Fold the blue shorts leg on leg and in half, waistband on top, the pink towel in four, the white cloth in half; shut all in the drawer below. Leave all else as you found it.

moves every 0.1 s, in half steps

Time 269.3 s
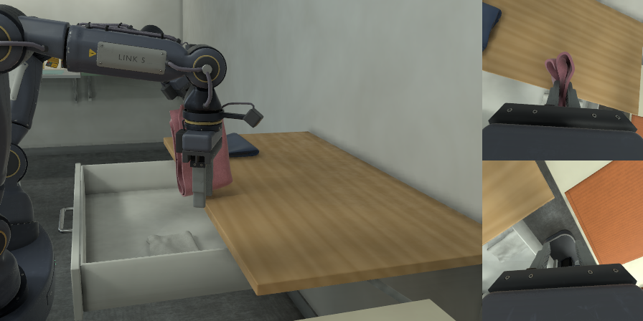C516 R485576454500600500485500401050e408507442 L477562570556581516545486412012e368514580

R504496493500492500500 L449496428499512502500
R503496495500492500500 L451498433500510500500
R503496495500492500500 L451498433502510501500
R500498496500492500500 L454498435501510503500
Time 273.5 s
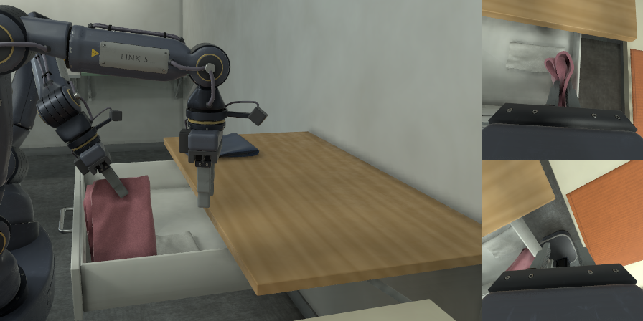C516 R487575453500600500493500400050e409508442 L438595512554584507527491404012e376512571

L497514501
L497522501498502499500
L496528503496502500500
L496534504
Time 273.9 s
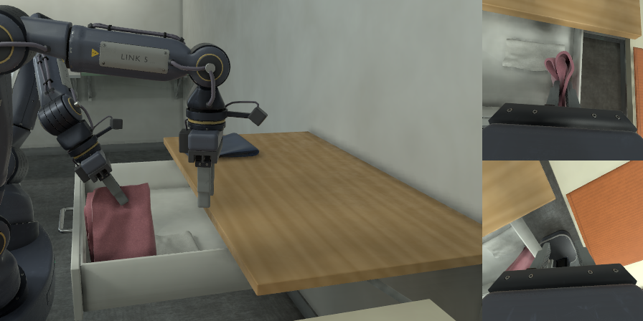C516 R487575453500600500493500400050e409508442 L438601513553584506527489404012e378513571

L494534508496502498500
L492532512494502499500
L491528518491500500500
L490526524491500500500
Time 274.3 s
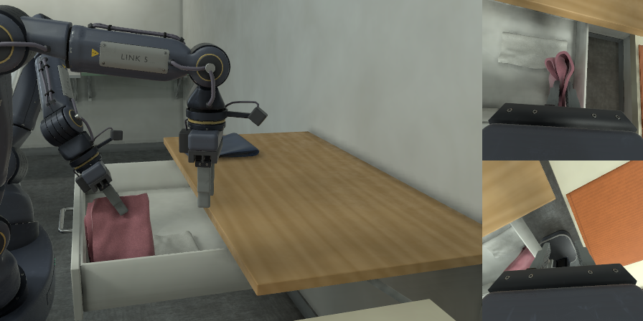C516 R487575453500600500493500400050e409507442 L437608516554584502527485405012e379513572

L489524530492502498500
L489524535492502498500
L488522537491500500500
L489522535491500500500
